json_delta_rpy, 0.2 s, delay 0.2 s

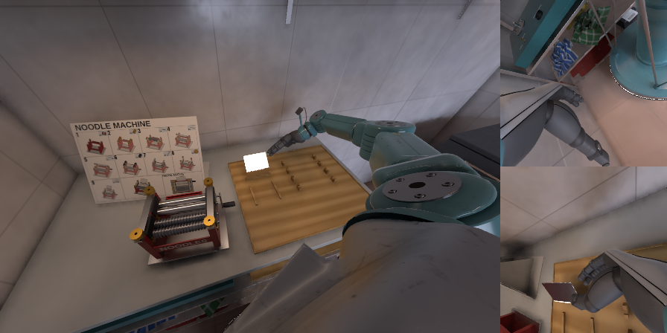R 489 -492 901, 9 95 -29, 63 -28 -73, 29, tips 15 25 124, 21 68 125, 5 69 125. L 25 336 610, -38 27 -89, -88 21 43, 96, tips 15 12 123, 21 -106 124, 4 -106 125. Base. Head -41 45. Camera 133 -54 1357, 54 -47 -70, -66 -75 0

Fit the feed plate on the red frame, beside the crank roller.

{"right": {"grip": 0.31}}
